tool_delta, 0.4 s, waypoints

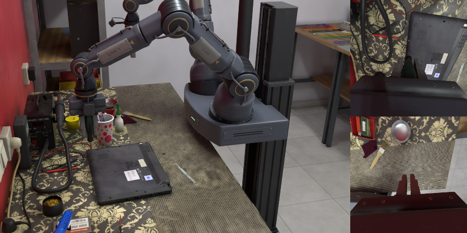R -186 514 1837, 0 100 0, -24 0 97, 8. L -272 598 1213, 0 100 0, 94 0 33, 26. Base. Camera 747, 0 41 91, 100 -1 0

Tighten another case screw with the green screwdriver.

R500500500500500500501 L480497500500500400474 B500500500
